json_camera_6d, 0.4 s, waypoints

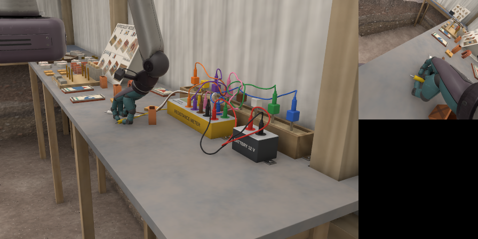R -183 14 1102, -14 97 21, -68 -25 69, 10, tips 18 29 107, 17 65 108, 7 44 74, -10 40 66, -21 39 59. Base. Camera 352, 1 -95 -31
{"arm": {"position": [-0.183, 0.014, 1.102], "rotation": [-0.720, 0.047, -0.692, -0.680, -0.247, 0.690], "gripper": 0.010, "thumb": [0.018, 0.029, 0.107], "index": [0.017, 0.065, 0.108], "middle": [0.007, 0.044, 0.074], "ring": [-0.010, 0.040, 0.066], "little": [-0.021, 0.039, 0.059]}, "base": [0.000, 0.000, 0.000]}

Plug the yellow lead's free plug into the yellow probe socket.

{"arm": {"position": [-0.183, 0.017, 1.100], "rotation": [-0.607, -0.287, -0.741, -0.708, -0.228, 0.669], "gripper": 0.011, "thumb": [0.018, 0.029, 0.106], "index": [0.017, 0.066, 0.107], "middle": [0.007, 0.044, 0.075], "ring": [-0.010, 0.040, 0.066], "little": [-0.021, 0.039, 0.059]}, "base": [0.000, 0.000, 0.000]}
